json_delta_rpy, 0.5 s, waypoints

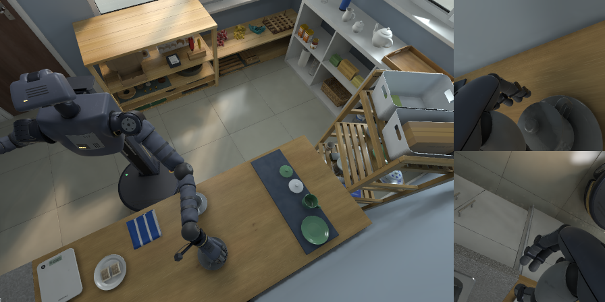R 357 -513 203, 94 14 -32, -32 -5 -95, 24, tips 15 28 124, 24 67 126, 6 66 126, -10 41 66, -22 39 59. L 647 533 98, 0 0 -100, -68 -74 0, 94, tips 15 9 124, 21 -100 126, 4 -102 126, -13 -103 121, -28 -100 105. Base. Camera 683 589 1201, -45 6 -89, 11 99 1

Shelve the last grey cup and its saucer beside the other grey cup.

{"right": {"position": {"x": -0.1, "y": -0.2, "z": -0.1}, "thumb": {"thumb_x": -0.1, "thumb_y": 0.3, "thumb_z": -0.5}, "index": {"index_x": -0.1, "index_y": 0.5, "index_z": -0.4}, "middle": {"middle_x": 0.0, "middle_y": -0.1, "middle_z": 0.0}, "ring": {"ring_x": 0.0, "ring_y": 0.0, "ring_z": 0.1}, "little": {"little_x": 0.3, "little_y": -0.1, "little_z": -0.6}}, "left": {"position": {"x": 0.1, "y": 0.3, "z": 15.2}, "rotation": {"roll": 1.7, "pitch": 0.6, "yaw": -0.5}, "thumb": {"thumb_x": 0.1, "thumb_y": -0.3, "thumb_z": -0.1}, "index": {"index_x": 0.0, "index_y": -2.0, "index_z": -0.1}, "middle": {"middle_x": 0.1, "middle_y": -0.2, "middle_z": 0.0}, "ring": {"ring_x": 0.1, "ring_y": -0.1, "ring_z": -0.1}, "little": {"little_x": -0.3, "little_y": -1.5, "little_z": -1.3}}}
